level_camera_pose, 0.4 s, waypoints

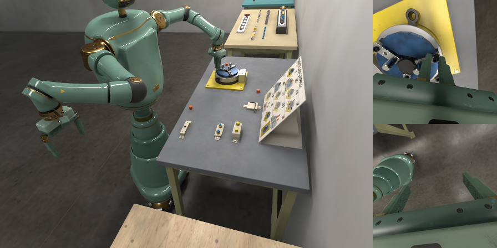R -476 531 602, 0 100 0, -44 0 -90, 110. L 143 702 1455, 0 100 0, -64 0 77, 16. Base. Camera 805, -6 63 77, 100 10 0
R381633401500600500456500410110 L536675614500600500436500577016 B500500500

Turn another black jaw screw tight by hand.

L536675614500600500400500491016
